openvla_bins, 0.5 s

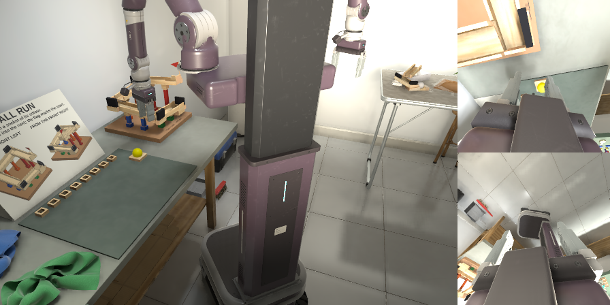R 468 -325 1268, 0 86 52, 69 37 -62, 94. L -335 -150 1299, 0 85 53, 72 36 -59, 50. Base. Camera 690, 0 -85 -52

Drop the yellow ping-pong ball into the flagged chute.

128 128 128 128 128 128 255 108 204 95 128 70 92 136 128 128 128
